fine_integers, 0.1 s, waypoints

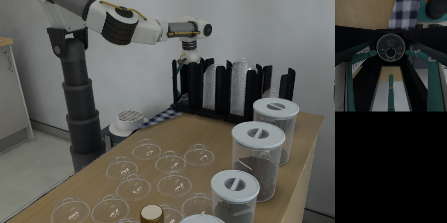R 399 282 61, 0 8 -100, -86 51 4, 99, tips 0 -56 199, 49 28 200, -48 28 200. Base. Camera 1008 -868 579, -49 76 -42, 85 52 -4
39857,28248,6063,-15371,26877,1131,9874,0,-5569,19940,4876,2785,19969,-4811,2762,19954,0,0,0

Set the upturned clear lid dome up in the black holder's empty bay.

39859,28205,8877,-15271,26970,1201,9913,0,-5576,19935,4849,2757,19969,-4843,2768,19955,-3,-31,1
